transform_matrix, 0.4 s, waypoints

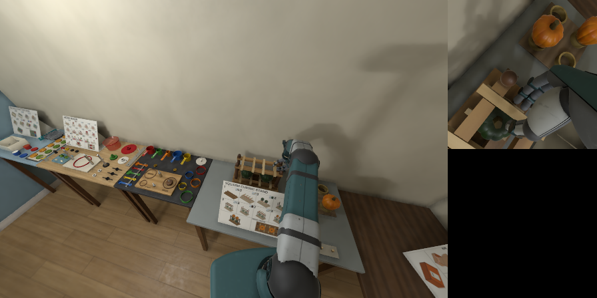R 677 -256 224, 26 54 -80, -26 -76 -60, 28, tips 15 25 124, 24 68 126, 6 68 125. Base. Camera 23 167 1033, 73 -6 -68, -8 -100 0
matrix: 0.930 -0.263 0.258 0.677 -0.364 -0.757 0.542 -0.256 0.052 -0.598 -0.800 0.224; gripper: 0.028; thumb: 0.015 0.025 0.124; index: 0.024 0.068 0.126; middle: 0.006 0.068 0.125
base: 0.000 0.000 0.000

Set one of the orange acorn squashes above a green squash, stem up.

matrix: 0.948 -0.202 0.247 0.675 -0.308 -0.780 0.544 -0.262 0.083 -0.592 -0.802 0.261; middle: 0.006 0.067 0.125
